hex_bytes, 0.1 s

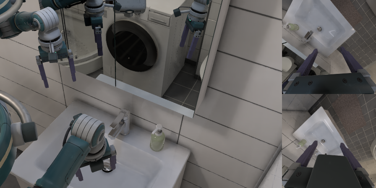R -85 743 455, 1 98 18, -93 8 -36, 80. L -238 704 772, 5 100 -2, -93 3 -36, 80. Camera 1957, 3 70 71, 100 -5 0

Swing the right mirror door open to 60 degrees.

80F80985E8008008000007FC804860800800800000
